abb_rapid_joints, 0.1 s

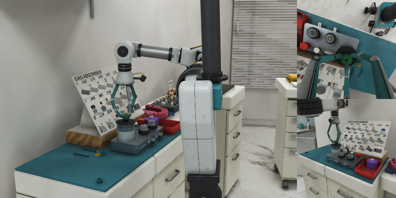R joints 66 95 -55 99 -87 97 122, 386 -533 170, 0 0 -100, 46 89 0, 31, tips 0 -21 199, 18 10 199, -20 12 198. Torso joints 324. Base. Camera -52 1101 665, 20 -95 -24, -98 -20 -1
MoveAbsJ [65.8,95.2,-55.2,98.9,-86.8,97.2,121.9], vmax, fine, tool0;
g_MoveTo 31.3;
Set_thumb [0.0,-21.2,198.5];
Set_index [18.5,10.3,199.0];
Set_middle [-20.3,12.4,198.3];
Set_torso [323.5];
Set_base [0.0,0.0,0.0];

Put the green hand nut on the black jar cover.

MoveAbsJ [68.0,94.9,-57.1,98.7,-86.9,97.4,154.0], vmax, fine, tool0;
g_MoveTo 17.3;
Set_thumb [0.0,-17.7,197.5];
Set_index [13.0,8.3,197.0];
Set_middle [-14.3,8.9,196.3];
Set_base [0.1,0.1,0.0];
